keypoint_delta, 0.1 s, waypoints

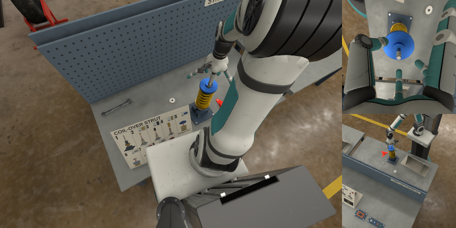R 201 615 504, 0 100 0, 29 0 96, 84, tips 0 -49 147, 109 -35 133, 30 41 147, -29 41 147, -113 -37 129. Base. Head -19 64. Camera 983, 0 90 44, 100 0 0

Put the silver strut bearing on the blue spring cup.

R487471513514505548489491496t500514489i504499496m491488490r509488489l500500500 B500500500 E500499
